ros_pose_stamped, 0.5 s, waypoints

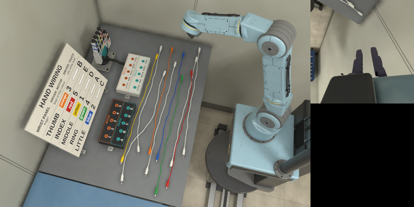R 453 -278 298, -17 -50 -85, 80 -57 18, 19. Base. Camera 468 594 1296, 9 -43 -90, -97 -23 1
pose: {position: {x: 0.4529, y: -0.2781, z: 0.2977}, orientation: {x: 0.866, y: 0.418, z: -0.192, w: 0.199}}
gripper: {position: 0.0192}
base: {forward: 0.0000, left: 0.0000, turn_left: 0.000}

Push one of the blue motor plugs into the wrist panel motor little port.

pose: {position: {x: 0.4849, y: -0.3029, z: 0.3082}, orientation: {x: 0.676, y: 0.614, z: -0.281, w: 0.293}}
